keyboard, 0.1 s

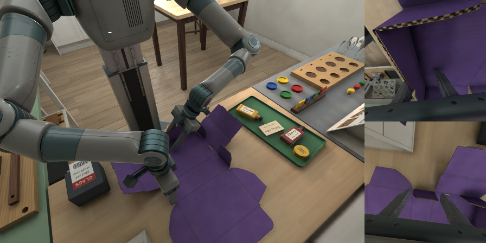R -86 612 235, -1 100 0, -53 -1 85, 88. L -86 652 457, -51 83 -20, 53 12 -84, 54. Base. Camera 674, -4 75 66, 100 5 0

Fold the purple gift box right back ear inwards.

L> z2
